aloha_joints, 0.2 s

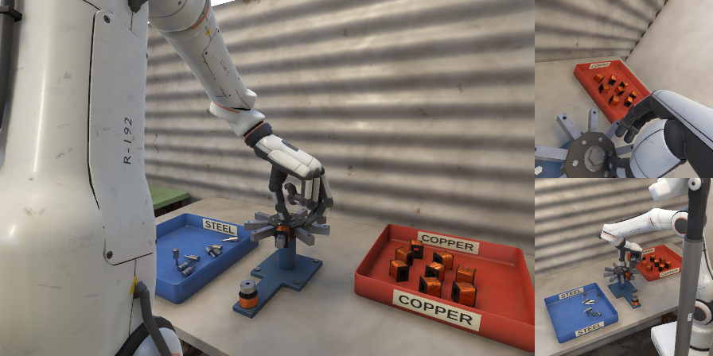R joints -35 10 105 -64 87 84, 548 175 163, 0 0 -100, 49 -87 0, 35, tips 21 38 177, 34 95 178, 10 95 178, -14 57 93, -31 55 85. Torso joints 519. Base. Camera 33 -207 414, 71 66 -24, 67 -74 -3
[-0.608, 0.175, 1.828, -1.122, 1.520, 1.469, 0.26, 0.021, 0.038, 0.177, 0.034, 0.095, 0.178, 0.010, 0.095, 0.178, -0.014, 0.057, 0.093, -0.031, 0.055, 0.085, 0.519, 0.000, 0.000, 0.000]

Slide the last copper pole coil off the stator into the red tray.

[-0.610, 0.148, 1.877, -1.118, 1.495, 1.488, 0.26, 0.022, 0.038, 0.177, 0.034, 0.095, 0.178, 0.010, 0.095, 0.178, -0.014, 0.057, 0.093, -0.030, 0.055, 0.085, 0.519, 0.000, 0.000, 0.000]
